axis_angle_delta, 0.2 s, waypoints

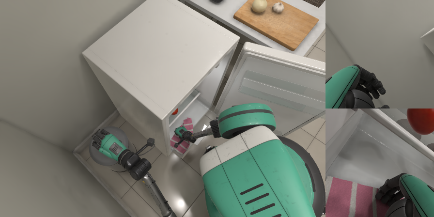R 351 -384 101, -5 7 -100, 52 -85 -8, 37, tips 15 21 124, 21 72 125, 4 73 125, -13 73 122, -27 74 110. L 691 -209 804, 55 -46 -70, -54 44 -72, 20, tips 15 -29 125, 21 -64 125, 4 -64 125, -12 -65 122, -28 -68 109. Camera 425 42 1637, 2 -40 -92, -100 5 -5

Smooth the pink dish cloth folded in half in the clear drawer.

right position: 0.4 0.6 0.5; rotation: 0.85 0.51 0.14 0.7; gripper: 3.8; thumb: 0.0 0.0 0.0; index: 0.1 0.3 0.1; middle: 0.0 -0.1 0.0; ring: 0.0 -0.1 0.0; little: 0.0 0.0 0.0
left position: 0.0 0.0 0.0; gripper: 2.0; thumb: 0.0 0.1 0.0; index: 0.0 0.0 0.0; middle: 0.0 0.0 0.0; ring: 0.0 0.0 0.0; little: 0.0 0.0 0.0
